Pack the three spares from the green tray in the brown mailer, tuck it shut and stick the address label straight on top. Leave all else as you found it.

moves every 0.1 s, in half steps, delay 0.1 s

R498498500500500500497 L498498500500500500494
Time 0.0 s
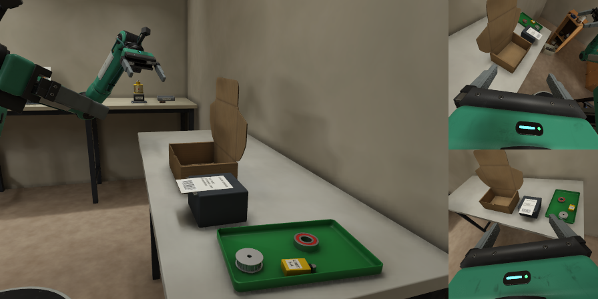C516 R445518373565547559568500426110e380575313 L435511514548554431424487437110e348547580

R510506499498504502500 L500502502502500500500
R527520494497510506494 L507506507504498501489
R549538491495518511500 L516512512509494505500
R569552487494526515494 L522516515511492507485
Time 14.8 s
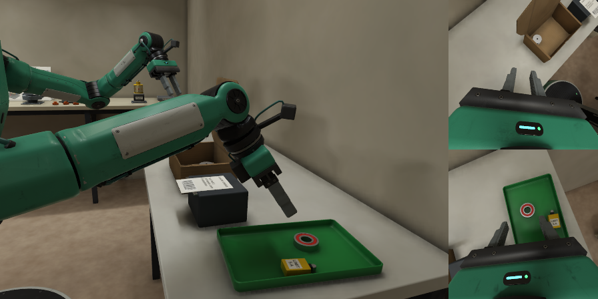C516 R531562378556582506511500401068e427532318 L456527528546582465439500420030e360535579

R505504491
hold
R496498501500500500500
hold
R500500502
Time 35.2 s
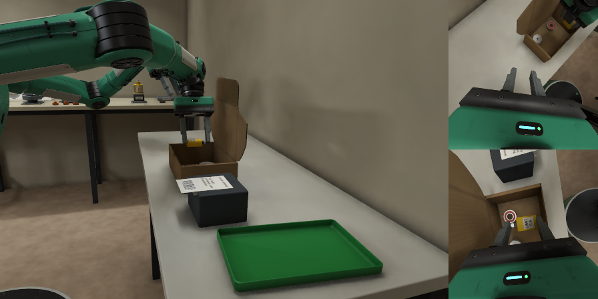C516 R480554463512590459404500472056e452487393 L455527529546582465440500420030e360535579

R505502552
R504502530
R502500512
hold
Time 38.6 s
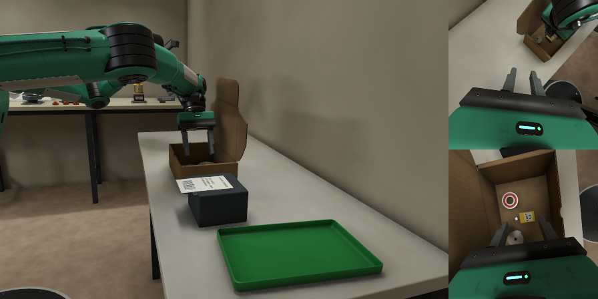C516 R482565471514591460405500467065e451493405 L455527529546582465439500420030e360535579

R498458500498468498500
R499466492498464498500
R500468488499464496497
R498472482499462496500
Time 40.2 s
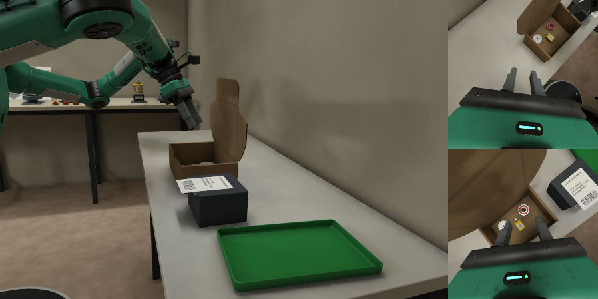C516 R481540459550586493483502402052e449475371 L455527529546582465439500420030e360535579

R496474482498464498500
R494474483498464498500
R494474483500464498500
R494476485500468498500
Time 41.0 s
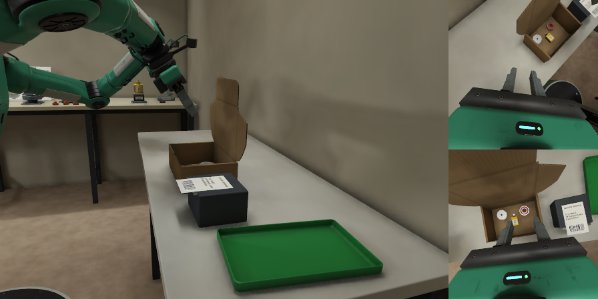C516 R479530453551585515528500404045e444475351 L455527529546582465439500420030e360535579

hold
R498498498
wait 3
R496498501
hold
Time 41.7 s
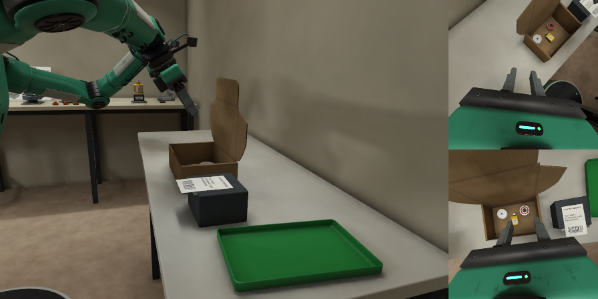C516 R479530452550585517531501405045e444476350 L455527529546582465439500420030e360535579

hold
R498498500
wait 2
B501503495
B505511482
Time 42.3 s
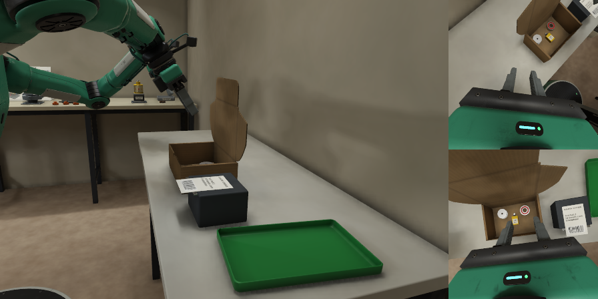C516 R479530453550585517531500405045e444476351 L455527529546582465439500420030e360535579

B510523465
B515533449
B518539440
B519540438
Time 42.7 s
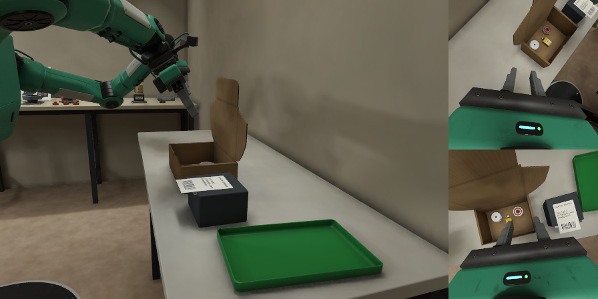C516 R481530445552585511519501402045e436476348 L466527523541582460431500428030e374535583

B517536443
B514528455
B509519470
hold
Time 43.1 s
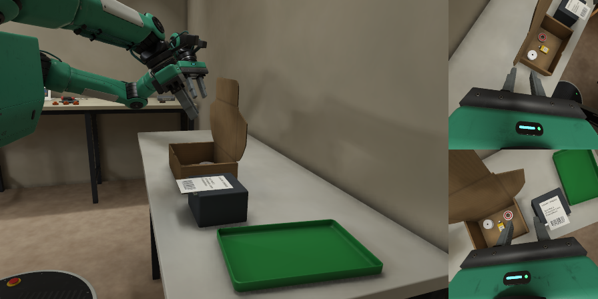C516 R482530436553585503504500400045e422476346 L480527515535582454420500440030e400535588

hold
hold
hold
R500500502498500500500
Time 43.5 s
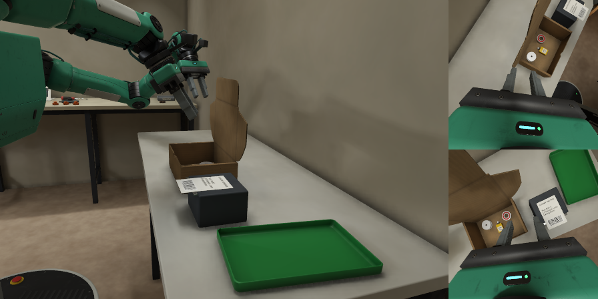C516 R482530434553585502503501400045e420476346 L480526513535582454420500440030e403535589

hold
R498498500
hold
hold
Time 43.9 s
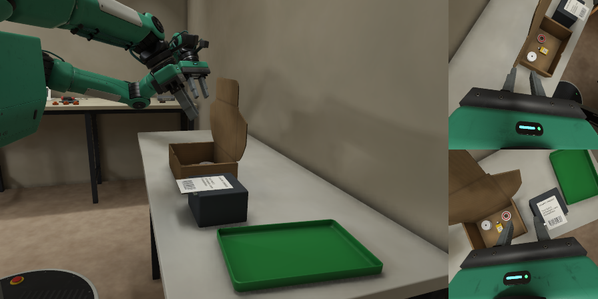C516 R482530434553585501503500400045e420475346 L481527514534582454420500440030e403535588

hold
R504498499500492500500
R508496499498484500500 L500498500502502500500
R514494498498476500500 L500496500502504502500
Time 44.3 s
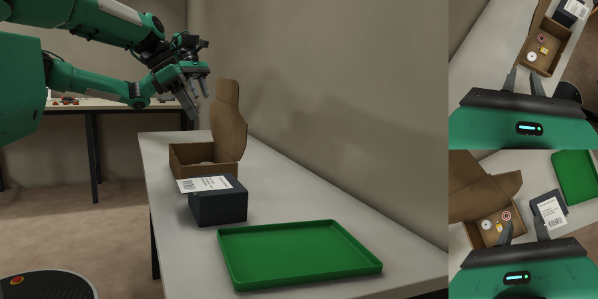C516 R483530434553585503507499400045e420476346 L481527514534582454420500440030e403535589

R520494499498468502497 L500496500502504502500
R522494499498464502500 L502496502502506500500
R522494499498464502500 L502496502502506500500
R522494499498464500500 L502496502502506502500
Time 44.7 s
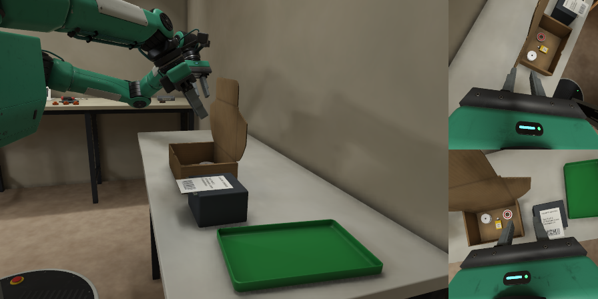C516 R487529434549586514530498405042e419478343 L481526514532583454417501444030e404534588

R522492499498464500500 L502496502504508501500
R520494497498462502500 L502494502504508501500
R520494497498462502497e504510501 L505494503504508501500
R520494499498462500500 L505494503505510503500
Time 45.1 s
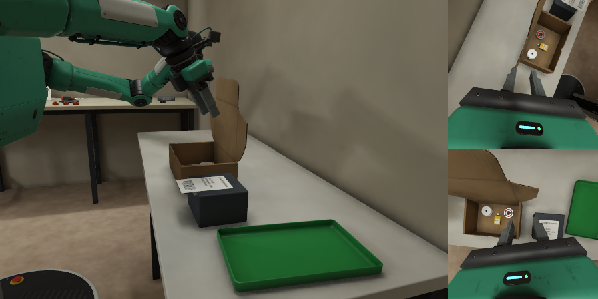C516 R493528434543587526555497417042e419482341 L482526515528585455414501448030e405532587

R520492499498464500497 L505494503505510503500
R520494499498464502500 L505494503504510501500
R520494497496462503500 L505494503504510501500
R520492497496462501500 L505494503504510501500
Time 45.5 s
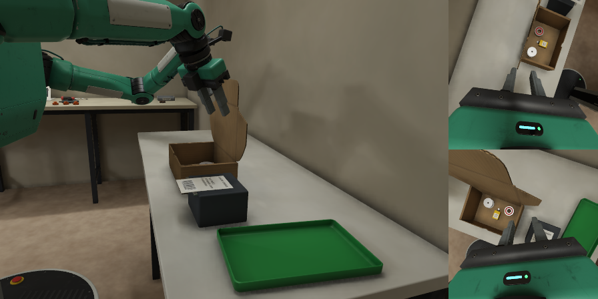C516 R497527434533588535576497435038e420484341 L484525515523587456411501455030e408530585

R520492497498462500500 L505494503504508501500
R520494497498464502497 L505494503504508501500
R520494497498464502500 L505496503504508501500
R520494497496462501500 L502496502504508501500
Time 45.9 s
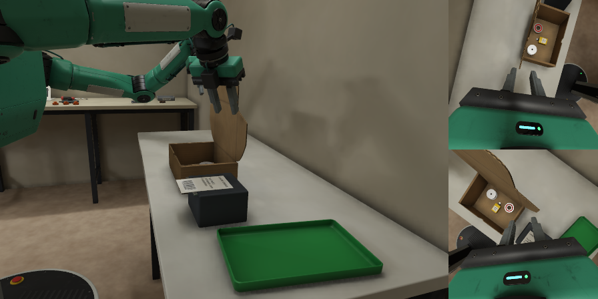C516 R502526433521589541591498458035e423487344 L485524516519588457408501461030e410527583

R518492496496462501500 L502494502502506502500
R518492496498462502500 L500494502502506502500
R520492495498464502497 L500496502502506502500
R520494495496464501500 L502498502502504502500
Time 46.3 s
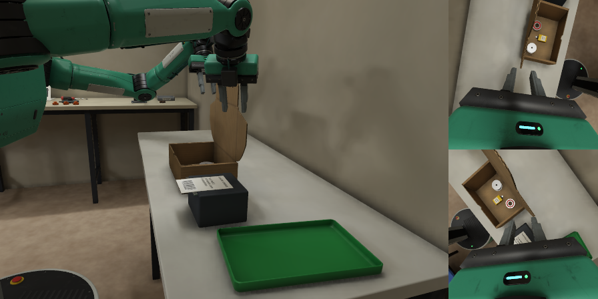C516 R507525432508589544599498485032e427490351 L486523516516590458406500466030e411525582

R520492495496464501500 L502498502502504502500e502486500
R520492495496464501500 L500496502
R517492494496464503500 L498494502502502500500
R515492494498468502500 L498498500
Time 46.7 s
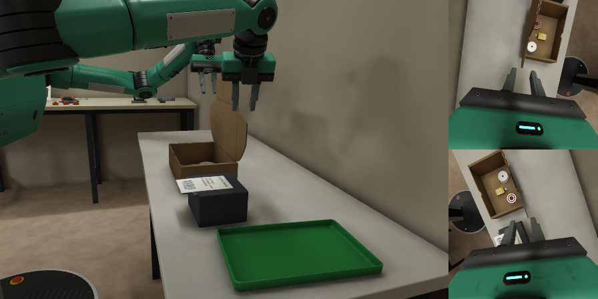C516 R511524431496590543599499512032e433490360 L487523517514590459405500468030e412523582

R512494496498476500500 L500498500500502500500
R508496497498484500500 L498496500500502500500
R504496497500490500500 L498496500
R500498498500494500500
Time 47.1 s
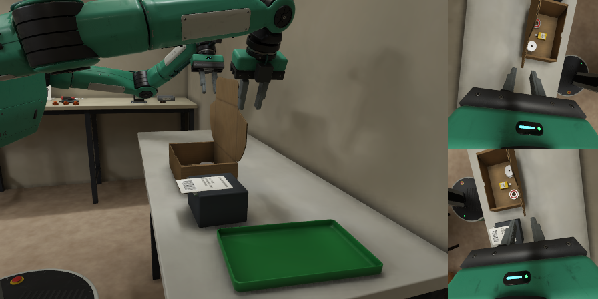C516 R514523430488590541596500529032e436490370 L487523517513590460405500469030e412522581

hold
hold
R496498501
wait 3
L498498498
hold
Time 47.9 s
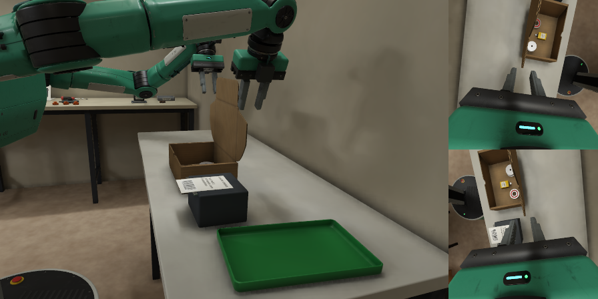C516 R514523430487591540595500530032e437490371 L487523517513591460405500469030e412522581

hold
hold
R495516511 L501516490
R493536523 L505534481500502500500
R492548529500498500500 L509548475
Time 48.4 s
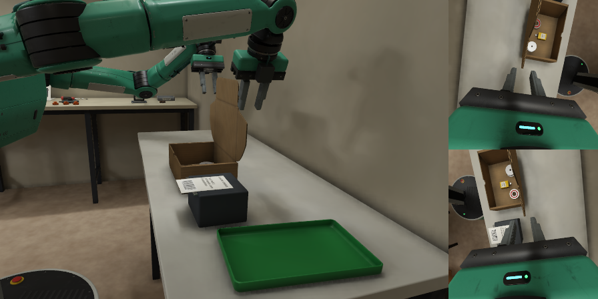C516 R514524431487591540595500530032e437491371 L488524516513590460405500469030e412523581

R492546529 L509548477
R491542525e506516511 L505542479
R492532517 L502532484
R493516509 L499516490
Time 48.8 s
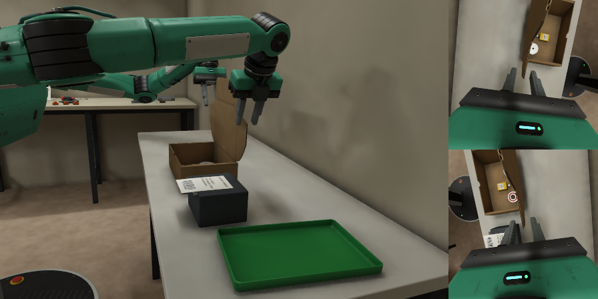C516 R513535437487591540595500531032e438495371 L490534511512591459405500470030e413528578

hold
R496498499
R496498499500500500468 L498498500500500500470
hold
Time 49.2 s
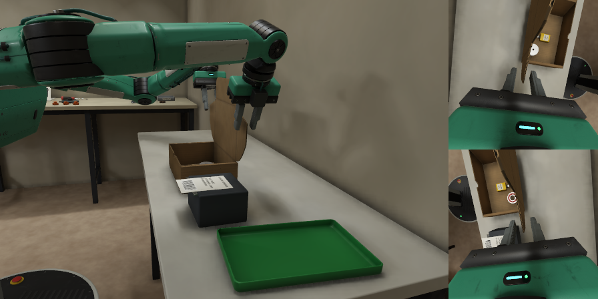C516 R513537438487591540595500531032e438496371 L490537510513591459405500470030e413529578

R498498500 L498498500
hold
L496498501500498500500
R494498499500508498500 L494498499500490500500
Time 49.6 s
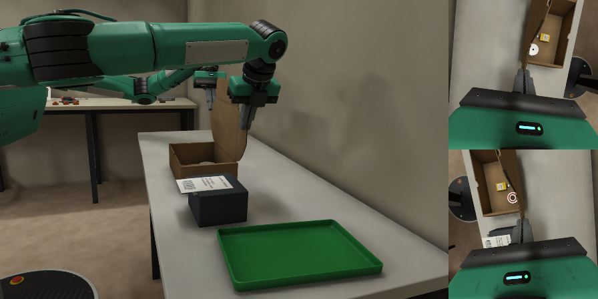C516 R513537438487591540595500531002e438496371 L490537510513591459405500470002e413529578

R490498497500518498500 L492498497500482500500
R484500498500526498500 L487498496500474500500
R482500498500532500500 L483498494500468500500
R480500499500538500500 L483498492500462500500
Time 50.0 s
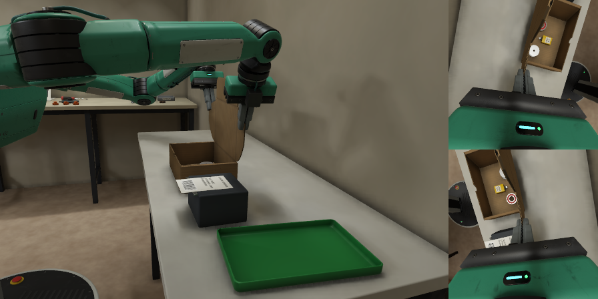C516 R511537437492591541598500520002e436495366 L489537509518590461409500459002e411530580

R480500499500540500500 L483498490500460500500
R480500501502538500500 L484498488500460500500
R480500501500538500500 L484498488500462502500
R478500505500540500500 L486500486500462502500
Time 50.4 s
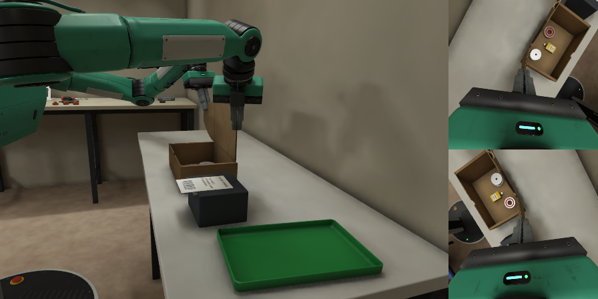C516 R508537437504590542600499491002e431494356 L485537508529590468424501435002e410531582

R478502505500540500500 L486500486500460502500
R479502507500538498500 L488500484500460502500e511508480
R481502509500538500500 L490500483500462502500
R481502509500538500500e494476497 L490500483500462502500
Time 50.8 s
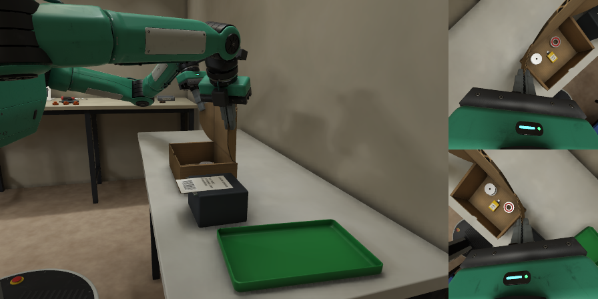C516 R504537438517590540593499462002e428492350 L483537505538590477447501415002e410532581

R481502511500536500500e496478501 L489500481500462502500
R482502513500536500500e499482504 L491500481498462502500
R484500512500538500500 L493498479498462502500e519484477
R484500514500538500500 L495498478498462502500e520470481
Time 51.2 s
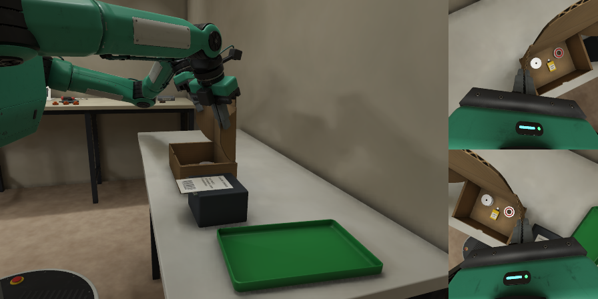C516 R501537439528590534578499437002e425487349 L481537502543589489474501404002e413532576

R484500516500538500500 L495498478500464502500e521462479
R484502516502536500500 L495500478500464502500e518454485
R486502518502536498500 L497500478498464500500e518444485
R484502518501536496500 L497500476498464498500e519444479
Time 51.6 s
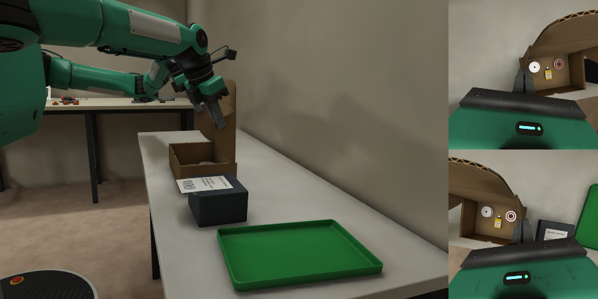C516 R498537442537590524556500417002e425482351 L481537498545589502503501400002e417524573

R484504518503536494500 L495502476499464496500e519444475
R480506517507532489500 L491504475501468490500e515454478
R478510513508528485500 L487508476502472484500e511460480
R473516506509518477500e503500506 L479514477505484475500e506470487
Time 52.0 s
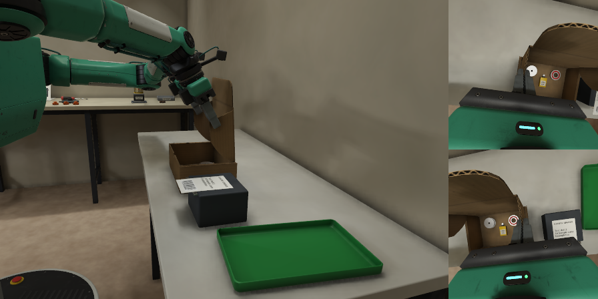C516 R495538445547587515530500405002e426478354 L480538494548587516531500405002e420512570

R468522500510506470500e493520475 L473520481508494471500e503488495
R466528499512498466500e489538461 L470524484510502466500e502496498
R469530496512492466500 L470526486512506466500e501480496
R473530496508488469500 L474526489514510470500e503468492
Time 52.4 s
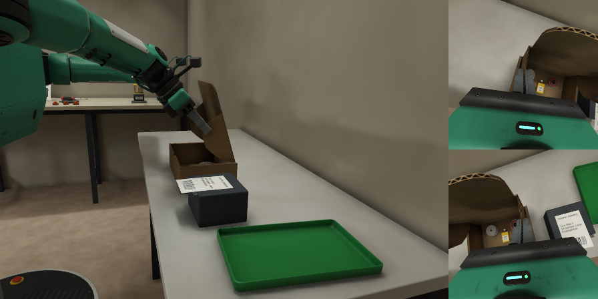C516 R489542444567572516520503402002e424482348 L475542491564572525540496409002e421508568

R475528497504486471500 L477526493516514472500e503462492
R482524498501488478500 L481522495513512478500e503468492
R486518502500490484520 L487514496510510486500e503480492
R491510505 L494508497e501492496
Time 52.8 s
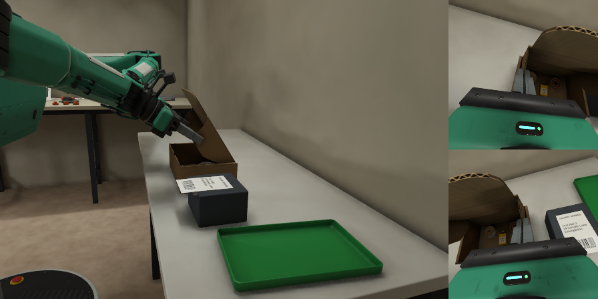C516 R485547442581554523526503404002e422492341 L470547490579554528535497406002e421501567

L498502498
L498502500502502500500
R496496499498498500500
R483484494
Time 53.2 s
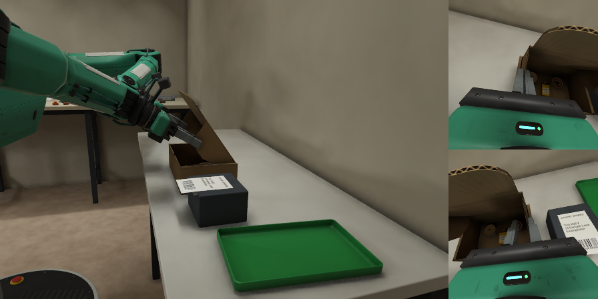C516 R484549442582551525529501404022e421494341 L470548490582551527532498405002e421500566

R472470488498494500500
R483456478492484501500e463462463
R504448471488474504504
R520446471484468504500
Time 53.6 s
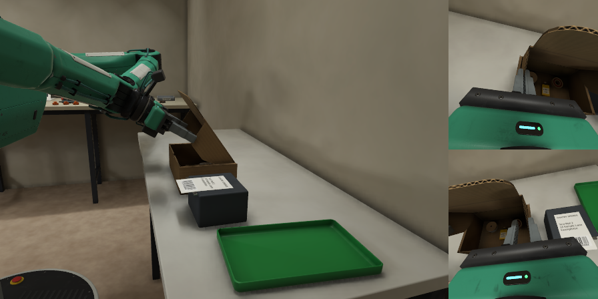C516 R481543439580552529535499406022e417490336 L470548490582551526531498405002e421500566

R528446472484464504504
R531446474484464504500
R527448478484466502500
R523448493484466502500e486460504
